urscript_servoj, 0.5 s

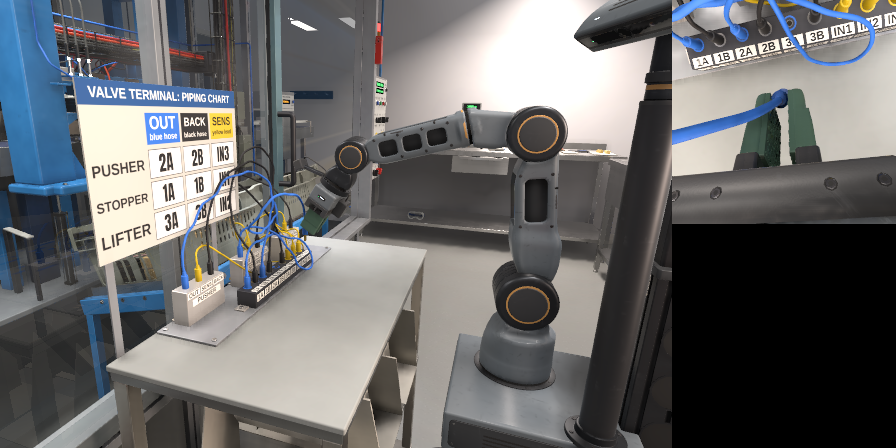R joints -5 -3 108 -4 44 7, 512 28 163, 52 -1 -85, -1 -100 0, 11. Torso joints 297. Base. Camera 139 861 408, 34 -90 -26, -93 -36 1
servoj([-0.0823, -0.0506, 1.8829, -0.0723, 0.7663, 0.1280])
rq_move(225)
set_torso([0.297])
set_base([0.000, 0.000, 0.0000])

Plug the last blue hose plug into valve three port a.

servoj([-0.0388, 0.1889, 1.8219, -0.0139, 0.5886, 0.0253])
rq_move(255)
set_base([0.000, 0.000, 0.0001])
